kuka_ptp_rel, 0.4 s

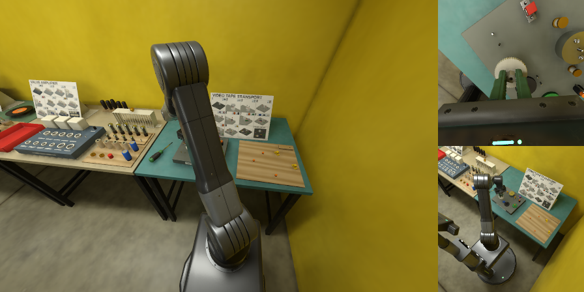R joints -38 39 86 0 55 -23, 493 259 959, 0 -1 -100, 88 -48 1, 15. Torso joints 481. Base. Head 8 43. Camera -87 13 1527, 72 10 -69, 14 -99 0

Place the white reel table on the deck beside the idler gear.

PTP_REL {A1 -0.63, A2 2.26, A3 0.13, A4 0.01, A5 -2.39, A6 0.63}
GRIP(0.0)
